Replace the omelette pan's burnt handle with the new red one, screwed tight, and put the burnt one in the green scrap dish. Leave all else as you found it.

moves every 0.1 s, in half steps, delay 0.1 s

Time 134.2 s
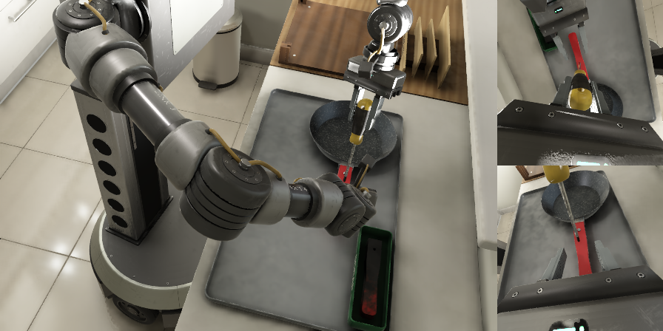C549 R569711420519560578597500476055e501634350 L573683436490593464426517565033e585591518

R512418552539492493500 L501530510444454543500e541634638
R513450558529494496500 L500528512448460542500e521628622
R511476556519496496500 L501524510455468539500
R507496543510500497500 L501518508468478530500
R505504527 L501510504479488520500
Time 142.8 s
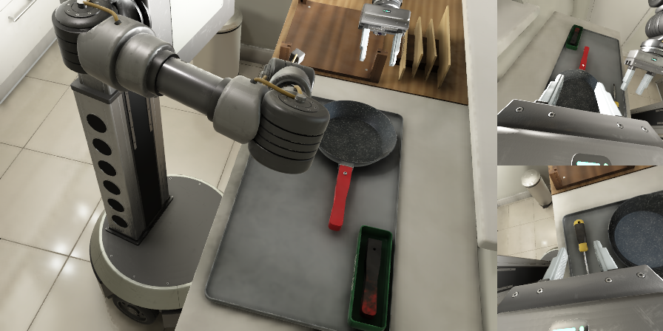C549 R537704477518575564597499475051e524627375 L589678485484553417402500519060e575621599

R500500500
hold
hold
hold
hold
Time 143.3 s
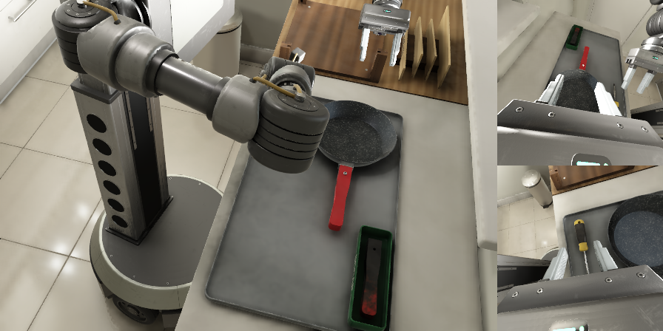C549 R537704477517575564597499475051e524627375 L589678485484553417402500519060e575621599

hold
hold
hold
hold
hold
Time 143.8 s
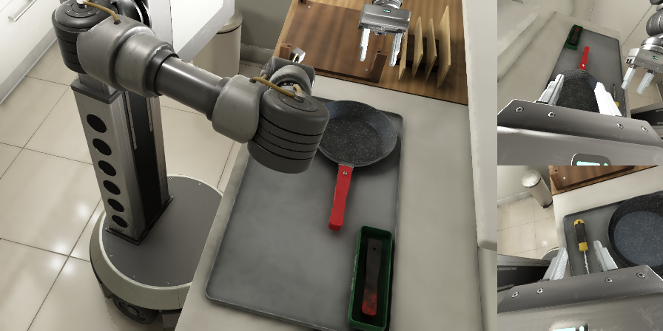C549 R537704477517575564597499475051e524627374 L589678485484553417402500519060e575621599

done
